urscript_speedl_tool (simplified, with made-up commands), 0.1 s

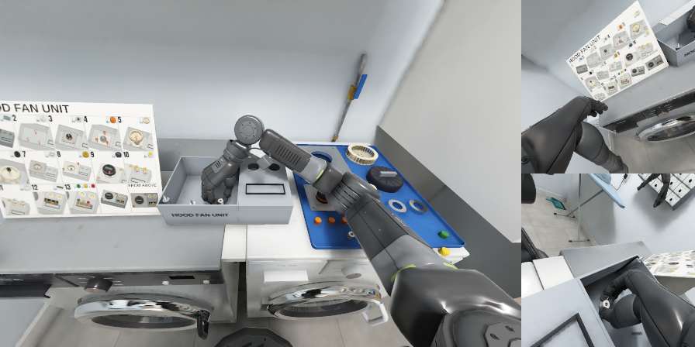R -97 406 325, 0 100 0, -85 0 -53, 7, tips 16 36 125, 24 57 125, 7 59 125, -10 42 57, -22 41 52. L -487 239 24, 0 100 0, 25 0 -97, 96, tips 15 12 123, 21 -106 124, 4 -106 125, -13 -107 122, -28 -104 102. Base. Head -20 35. Camera 443, 3 67 74, 100 -5 0

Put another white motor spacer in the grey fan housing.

right: speedl(in_tool([-0.003, -0.001, 0.039, 0.00, 0.00, 0.00]), a=5)
right: rq_move(255)
right: set_thumb([0.000, 0.000, 0.000])
right: set_index([0.000, 0.000, 0.000])
right: set_middle([0.000, 0.000, 0.000])
right: set_ring([0.000, 0.000, 0.000])
right: set_little([0.000, 0.000, 0.000])
left: speedl(in_tool([0.000, 0.000, 0.000, 0.00, 0.00, 0.00]), a=5)
left: rq_move(0)
left: set_thumb([0.000, 0.000, 0.000])
left: set_index([0.000, 0.000, 0.000])
left: set_middle([0.000, 0.000, 0.000])
left: set_ring([0.000, 0.000, 0.000])
left: set_little([0.000, 0.000, 0.000])
set_base([0.000, 0.000, 0.00])
set_head([0.00, 0.00])
